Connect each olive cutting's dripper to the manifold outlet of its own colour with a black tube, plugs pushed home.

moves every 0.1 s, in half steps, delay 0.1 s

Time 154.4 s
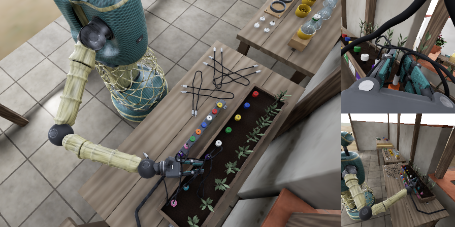C566 R511735286600499501501500400022e342742330

hold
hold
hold
hold
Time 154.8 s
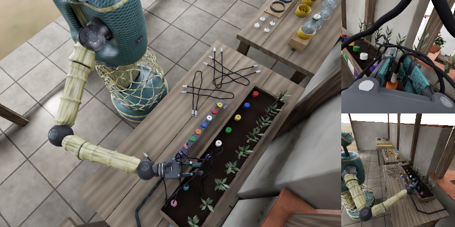C566 R511735285600499501501501400022e342742330

hold
hold
hold
R502498501
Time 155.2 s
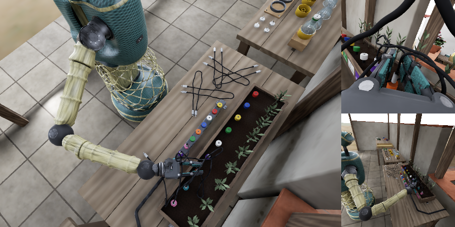C566 R511736285600499501501501400022e342742330

hold
R500498503500500500512
R490498500
R481500499499500502500
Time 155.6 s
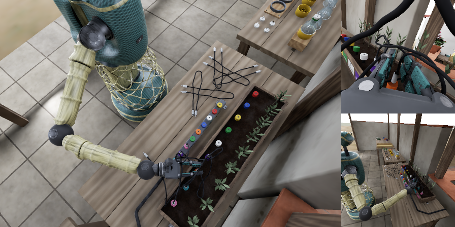C566 R510736285600499501501501400035e341742331

R474502499499500509500
R473508500498500516500
R476514503499500519500
R482522502500500517500
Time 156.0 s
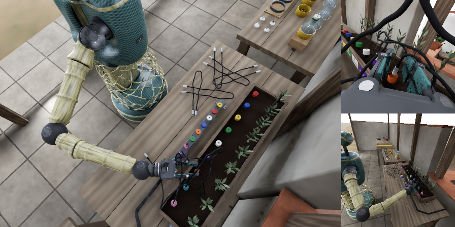C566 R505737285600509501501500400034e336733330

R490526500500500510500
R499524502
R506518502
R512508501
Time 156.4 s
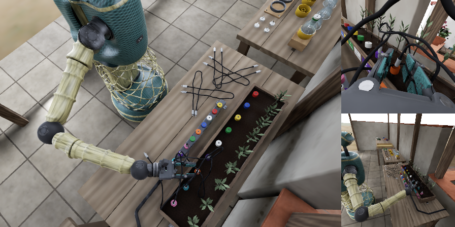C566 R504742285599513501501500400035e335732330

R517504500
R522502501
R524502500
R526502499
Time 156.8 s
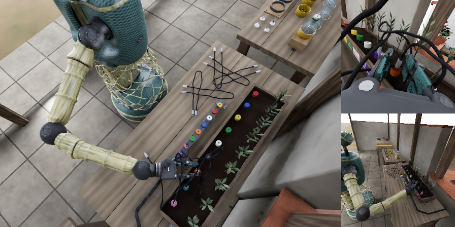C566 R507743285599513501501501400035e338733329

R523500499
R520500500
R514500500
R509496501
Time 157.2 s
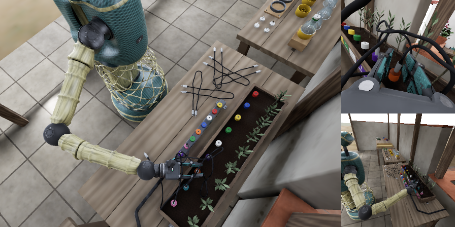C566 R511743284599513501501500400034e342734328

hold
hold
R499498502
R499496502
R500494500
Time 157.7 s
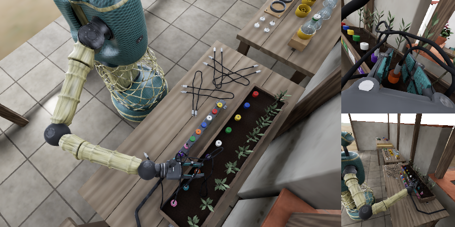C566 R511742284599513501501500400034e342734328

R500494500
R498496499
hold
hold
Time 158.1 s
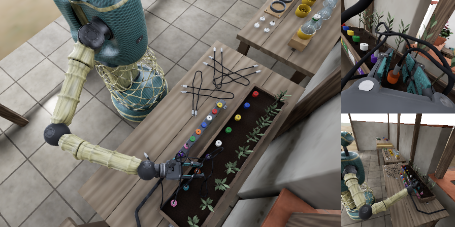C566 R511742284599513501501500400034e342733328

hold
R502498501500500500466
hold
hold
hold
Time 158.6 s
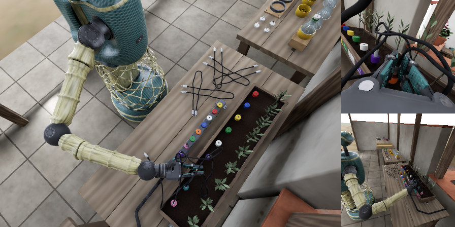C566 R511742284599513501501500400011e342734328

hold
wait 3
R500500503
R499504504499500502500
R501512506499500504500
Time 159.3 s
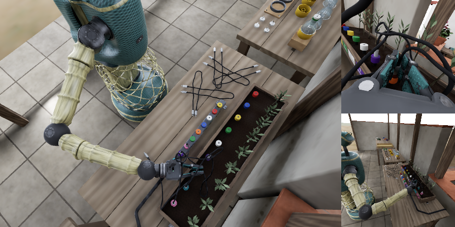C566 R511742284599513500500500400011e342733328

R502518504501500506500
R502526504503500507500
R502530504503498507500
R502534504501498508500
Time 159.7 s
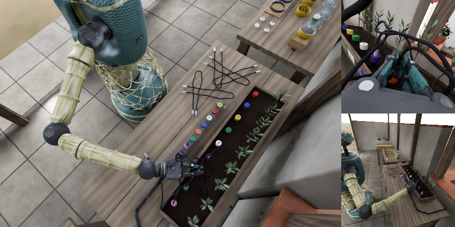C566 R511742284599515500500500400011e342732328

R502532504
R500530503
R500528503
R500522503503500502500
R499512504503500500500
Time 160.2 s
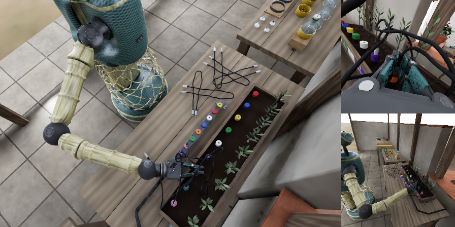C566 R511743284599516500500499400011e343732328

R498504503502498497500
R498498503501498496500
R499496504
R499496504501500498500
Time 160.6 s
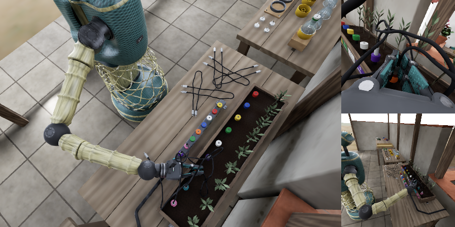C566 R511743284599514501501500400011e342733328

hold
hold
R499496504500500500515
hold
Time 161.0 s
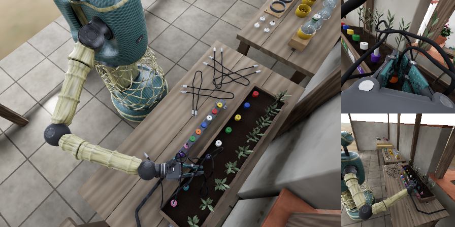C566 R511743284599514500500500400011e342734328

hold
hold
R499498502501500498500
R496492502499500494500e496506502
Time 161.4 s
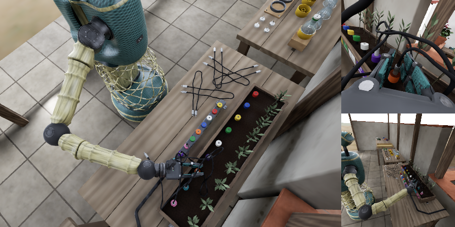C566 R511742284599513500500500400026e342734328

R493480503500500490500
R490470503500500483500
R490472503500500483500
R493478500499500487500
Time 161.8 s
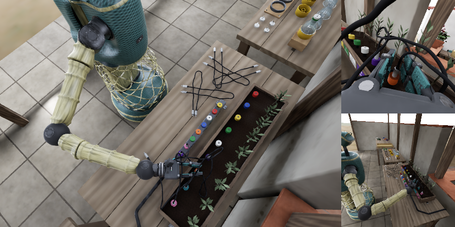C566 R509738285600504501501500400026e340739330

R496482499500500493500
R499490502501500496500
hold
R499494502
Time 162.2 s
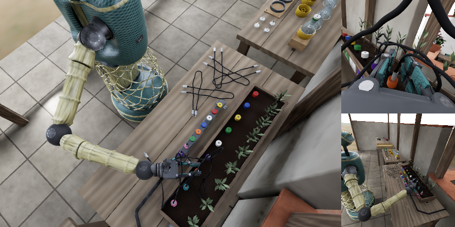C566 R509736285600500501501501400026e340741331

hold
hold
hold
hold
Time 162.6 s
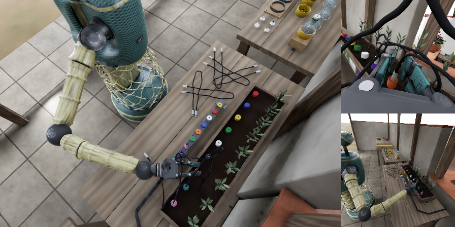C566 R509736285600500501501501400026e340741331

R496494502
R489494502
R479494502
R459496502
R437496502
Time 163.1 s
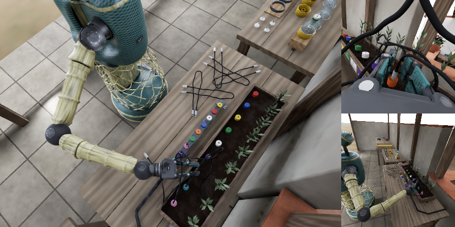C566 R505736285600500501501501400026e335740332

R409492506498500506500
R397490513498500513500
R423490514499500519500
R463498513501500523500
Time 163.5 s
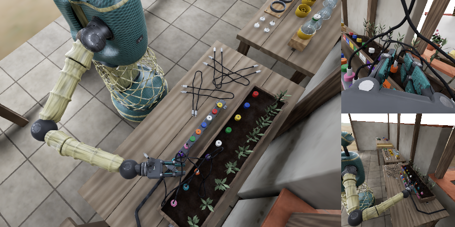C566 R486734286600506500500500400026e318727336

R484502508501500526500
R484500508500500527500
R479498512501504530500
R480500510501508533500
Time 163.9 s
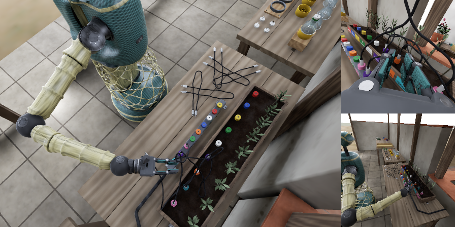C566 R482734288597524499499500400026e315717336

R480502508500508534500
R479502509502510538500
R473502513505516545500
R470500515506520551500
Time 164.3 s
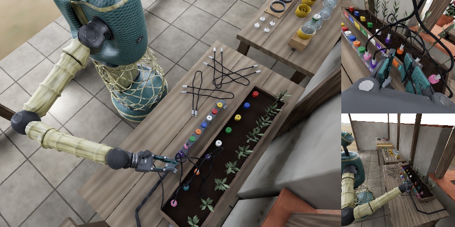C566 R477735290587550493492501400026e315713336

R471500516507522552500
R472502519510524551500
R469502519513524551500
R466502523515526548500
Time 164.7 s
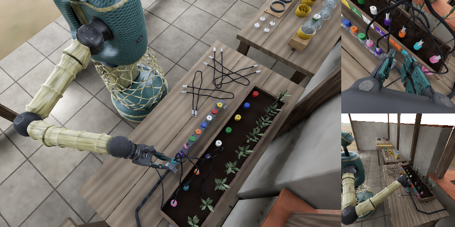C566 R470735293560578485474501403026e323713332

R466502523516526546500e558512478
R466502527519528546500
R463504530520530544500
R460504535522532541500
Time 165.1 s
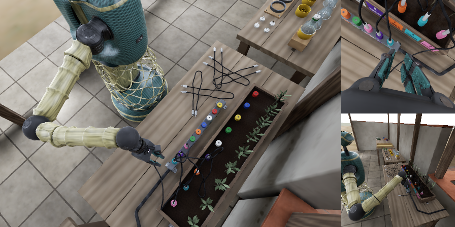C566 R462736298528595486455501411026e334714328

R455506539525534537500e533490489
R454506541521536530500e511480495
R454506541514536518500e485482504
R458504539509532509500
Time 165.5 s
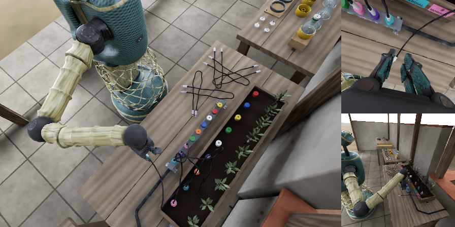C566 R452737305503600497433500426026e335711328

R467504533505524503500
R478502524503518502500
R487498515502510501500
R493496507500504500500
